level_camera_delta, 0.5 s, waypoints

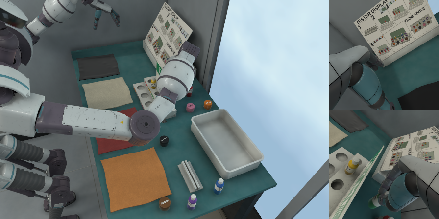R 97 829 1100, 11 99 5, -35 -1 93, 4, tips 22 43 153, 29 63 153, 5 72 155. L -337 729 1468, 0 100 0, -93 0 -37, 119, tips 21 13 152, 30 -130 154, 6 -130 154. Base. Camera 968, 3 70 71, 100 -4 0

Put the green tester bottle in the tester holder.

R489343493507500507496t498512497i500497499m501490495 L500501500 B500500500
